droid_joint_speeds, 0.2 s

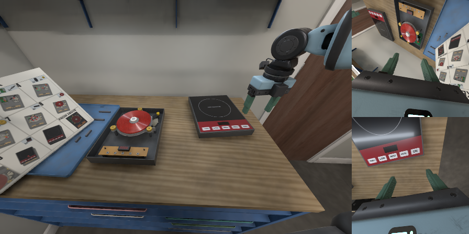R joints -8 136 32 95 125 -76 29, 514 -357 1042, -1 -1 -100, -2 -100 1, 80. L joints 115 75 -47 97 -64 88 21, 493 383 1193, 43 -58 -69, 30 82 -49, 60. Torso joints 392. Base. Camera 204 -11 1305, 75 -10 -65, -13 -99 0

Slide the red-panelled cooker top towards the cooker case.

[-0.87, 0.18, 0.58, -0.50, -0.21, 0.06, 0.12, 0.27, 0.00, -0.01, 0.00, 0.00, 0.00, 0.00, 0.00, 0.46, 0.000, 0.000, 0.000, 0.00]
